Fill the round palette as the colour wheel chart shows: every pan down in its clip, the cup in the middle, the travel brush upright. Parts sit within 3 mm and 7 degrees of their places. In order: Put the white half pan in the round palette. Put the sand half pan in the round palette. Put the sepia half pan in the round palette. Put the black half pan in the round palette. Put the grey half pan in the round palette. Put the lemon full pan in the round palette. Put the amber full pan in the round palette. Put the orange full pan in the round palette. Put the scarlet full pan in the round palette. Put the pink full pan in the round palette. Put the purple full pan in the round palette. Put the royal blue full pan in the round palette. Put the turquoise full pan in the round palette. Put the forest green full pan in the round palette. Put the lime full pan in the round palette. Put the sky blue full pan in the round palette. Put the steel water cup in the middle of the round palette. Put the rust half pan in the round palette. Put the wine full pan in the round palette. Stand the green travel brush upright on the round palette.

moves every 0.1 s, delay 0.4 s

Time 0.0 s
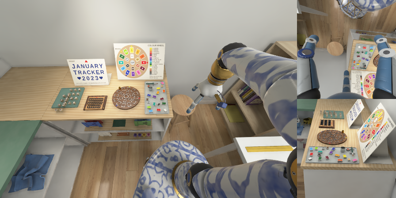C556 R562611324500600501408499538142t500418647i571541647m429541647e546528246

hold
B502505500
B506516500
B512531500
B516543500
B519550500
B520551500
B518547500
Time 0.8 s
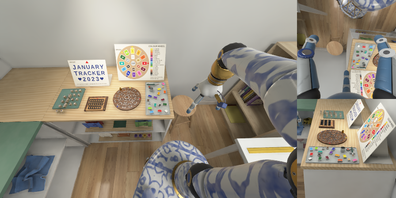C556 R562611324499600501408499538142t500418647i571541647m429541647e547528245

B514537500
B509523500
hold
hold
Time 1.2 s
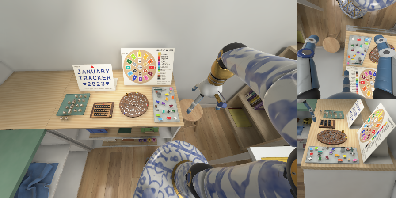C556 R562611324500600501408499538142t500418647i571541647m429541647e548528244

hold
hold
hold
hold
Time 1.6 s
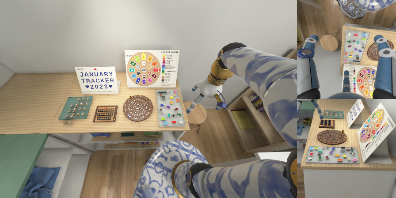C556 R562611324500600501408500538142t500418647i571541647m429541647e546528246

R492500505500497500500t500502500i498499500m502499500
R484504510500494500500t500508500i493496500m507496500
R484520510500491500500t500512500i490494500m510494500
R491538506500489500500t500511500i491495500m509495500
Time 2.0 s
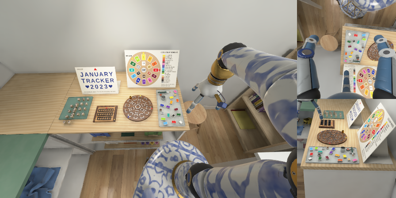C556 R562611324500600501408499538142t500418647i571541647m429541647e546528246

R494550503500487500500t500508500i491495500m509495500
R496554502500487500500t500506500i491495500m509495500
R497557501500487500500t500505500i491495500m509495500
R498558501501486500500t500505500i491495500m509495500
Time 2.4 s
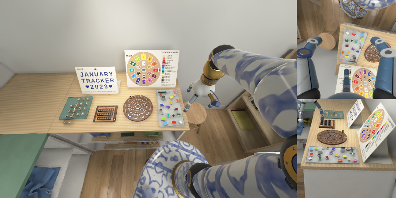C556 R557617327500600500404500529127t500428647i562536647m438536647e547528249

R498557500501486500500t500507500i491495500m509495500
R499555500501487500500t500508500i491494500m509494500
R500549500501488500500t500508500i490494500m510494500
R500540499500490500500t500508500i490494500m510494500
